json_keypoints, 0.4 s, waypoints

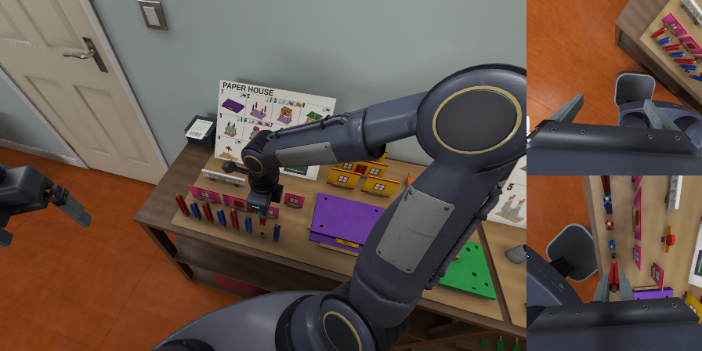R 360 -116 171, 1 0 -100, 83 -55 1, 15. L 324 278 362, 0 0 -100, 0 -100 0, 110. Base. Camera 45 -21 726, 60 -18 -78, -29 -96 0
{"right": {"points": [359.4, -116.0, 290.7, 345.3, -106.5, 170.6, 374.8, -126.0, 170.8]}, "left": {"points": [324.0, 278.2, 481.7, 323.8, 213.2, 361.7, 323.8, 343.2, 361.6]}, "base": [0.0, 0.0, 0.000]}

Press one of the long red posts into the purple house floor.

{"right": {"points": [353.0, -176.3, 350.7, 344.2, -171.0, 230.7, 360.8, -182.3, 230.7]}, "left": {"points": [324.6, 278.2, 481.4, 324.5, 213.3, 361.4, 324.5, 343.3, 361.4]}}
